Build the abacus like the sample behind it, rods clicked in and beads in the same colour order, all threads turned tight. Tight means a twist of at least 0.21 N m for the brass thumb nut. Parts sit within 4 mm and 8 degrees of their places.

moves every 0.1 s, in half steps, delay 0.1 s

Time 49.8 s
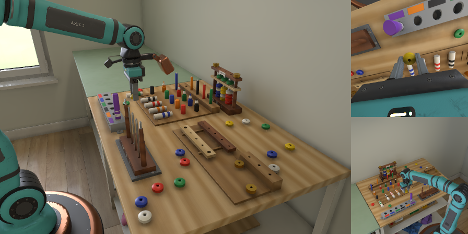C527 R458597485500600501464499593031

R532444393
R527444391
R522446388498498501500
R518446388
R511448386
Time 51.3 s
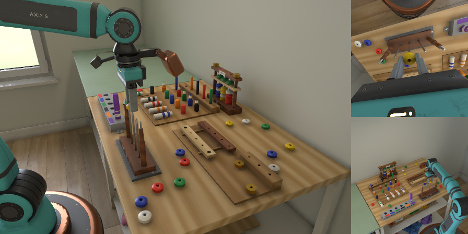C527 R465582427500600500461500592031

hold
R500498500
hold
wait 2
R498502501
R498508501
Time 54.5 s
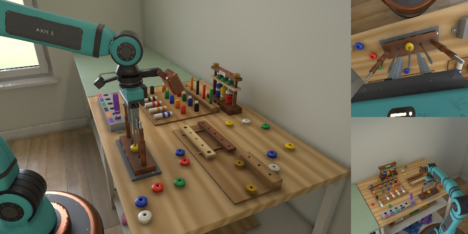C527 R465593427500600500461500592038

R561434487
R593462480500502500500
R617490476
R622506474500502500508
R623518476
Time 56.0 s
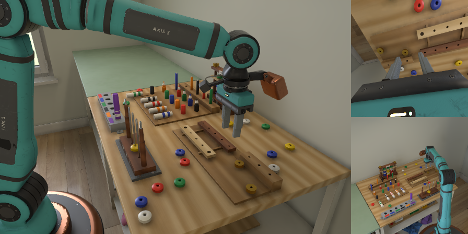C527 R540595412499600500463500593046

R617540478
R611548478
R601558479
R575562484
R550562491
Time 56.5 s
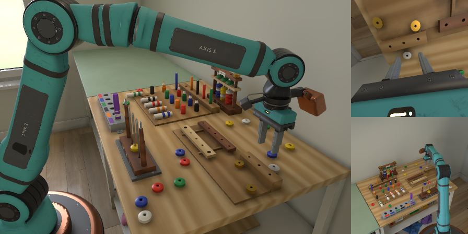C527 R565606407499600500463500593046

R522548496
R506532500
R498514501
R496504501
hold
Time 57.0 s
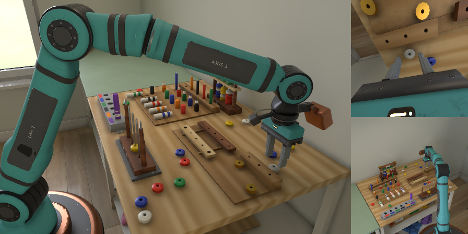C527 R570616407500600500463500593046

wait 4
R498496501500502500500
hold
hold
hold
R500506500
R503516501
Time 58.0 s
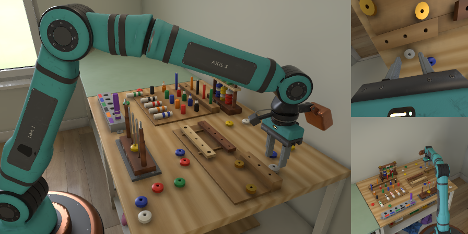C527 R570616407500600500464500593046

R503530501
R501534502
R498530501
R498524501
R498514501
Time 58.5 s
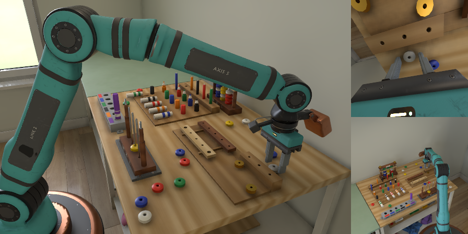C527 R571622407500600500464500593046

R498508501
hold
hold
R496496499500500500460
R496496499500500500460
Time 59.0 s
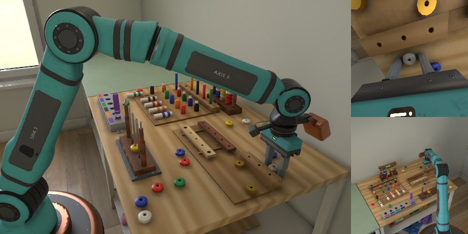C527 R571624407500600500464500593046

R498496501500500500462
hold
hold
hold
hold
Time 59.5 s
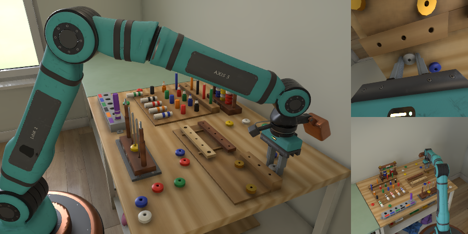C527 R571624407500600500464500593031

R496484499
R494466500
R480436503
R460418508
R431412514
R407420518
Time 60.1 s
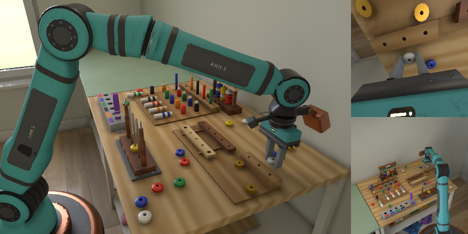C527 R568616407500600500464500593031

R389434522500498500500
R381444523
R376452523
R376454523
R377454524
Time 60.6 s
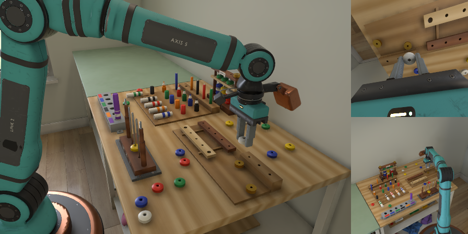C527 R544601412500600500463500593031

R377452524
R377452524
R376452523500498500500
R376452523
R376452523
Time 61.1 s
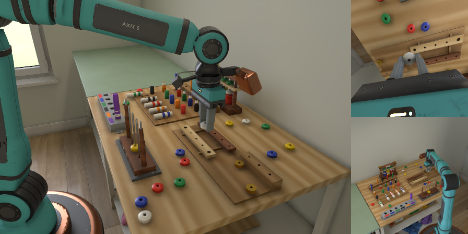C527 R517592417500600500463500593031

R379452524
R379454524
R379454524
R377454524
R379460524501498502500
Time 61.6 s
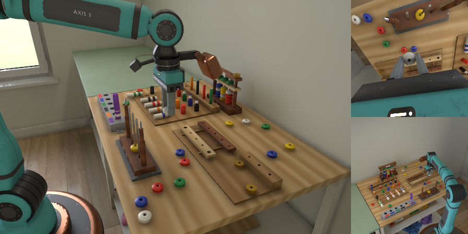C527 R490581422501600500462500593031

R385472522
R406498516
R434522511
R466534506
R486528503
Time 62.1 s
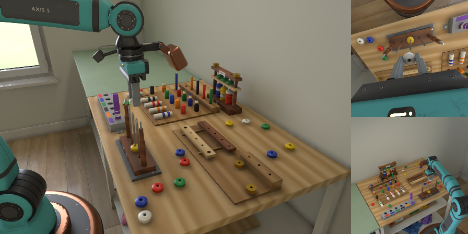C527 R466578426500600500461500592031

R496516499
hold
hold
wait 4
R499500498
hold
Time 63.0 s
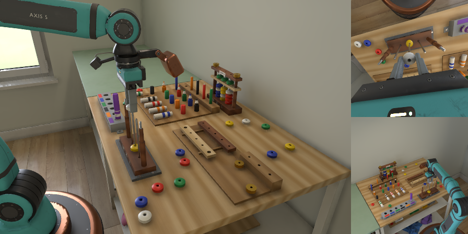C527 R465582427500600500461500592031

hold
hold
R500502500
R500508500
R500512500
R498514501
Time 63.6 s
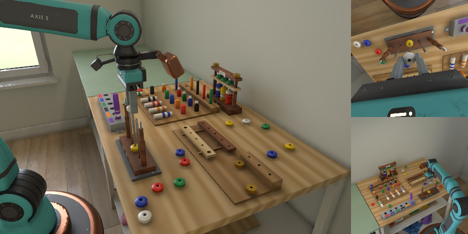C527 R465583427500600500461500592031

R497514499
R497516499
R497526499
R498536501
R498552501
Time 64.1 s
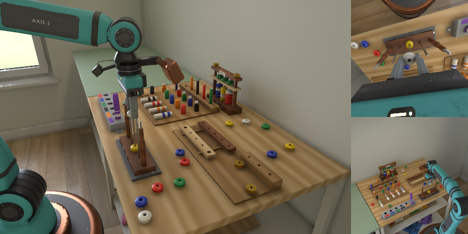C527 R465588427500600500461500592031

R499562498
R499566498
R497562499
R497548499
R498532501499500498510
